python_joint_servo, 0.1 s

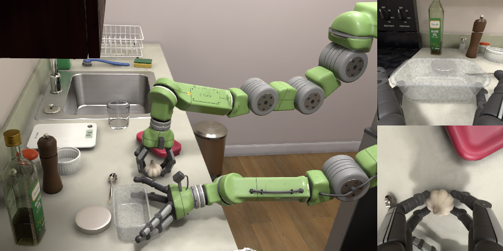R joints 8 50 32 22 139 120 -34, 709 -290 22, 10 -2 -99, -96 26 -10, 38, tips 19 -26 146, 18 28 146, -18 26 146, -18 -28 146. L joints -25 45 3 41 131 13 -46, 835 -119 40, 94 -29 -17, -29 -96 0, 126, tips 18 101 127, 18 -103 128, -18 -80 144, -18 82 143. Torso joints 667. Camera 1100 555 680, -45 -76 -47, -87 48 7
right.servo_j([0.142, 0.870, 0.553, 0.376, 2.421, 2.090, -0.595])
right.gripper.move(0.038)
right.move_thumb(0.019, -0.026, 0.146)
right.move_index(0.018, 0.028, 0.146)
right.move_middle(-0.018, 0.026, 0.146)
right.move_ring(-0.018, -0.028, 0.146)
left.servo_j([-0.442, 0.777, 0.050, 0.713, 2.280, 0.234, -0.811])
left.gripper.move(0.126)
left.move_thumb(0.018, 0.101, 0.127)
left.move_index(0.018, -0.103, 0.128)
left.move_middle(-0.018, -0.080, 0.144)
left.move_ring(-0.018, 0.082, 0.143)
torso.move(0.667)

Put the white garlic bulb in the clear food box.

right.servo_j([0.142, 0.876, 0.577, 0.366, 2.403, 2.120, -0.612])
right.gripper.move(0.024)
right.move_thumb(0.019, -0.017, 0.144)
right.move_index(0.018, 0.012, 0.143)
right.move_middle(-0.018, 0.012, 0.142)
right.move_ring(-0.018, -0.013, 0.142)
left.servo_j([-0.442, 0.739, 0.103, 0.707, 2.339, 0.234, -0.873])
left.move_thumb(0.018, 0.102, 0.126)
left.move_index(0.018, -0.103, 0.129)
left.move_middle(-0.018, -0.063, 0.150)
left.move_ring(-0.018, 0.067, 0.149)
